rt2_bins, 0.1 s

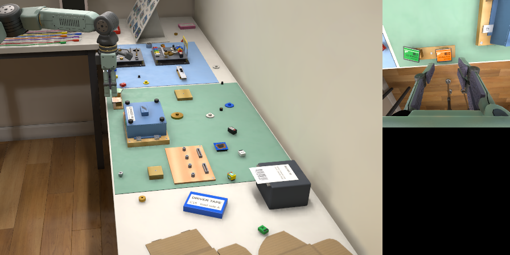R 801 123 857, 0 1 -100, -8 -100 -1, 52. Base. Camera 771 -1515 1578, 18 86 -48, 98 -19 2

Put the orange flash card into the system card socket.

0 128 129 128 128 128 131 144 128 128 128
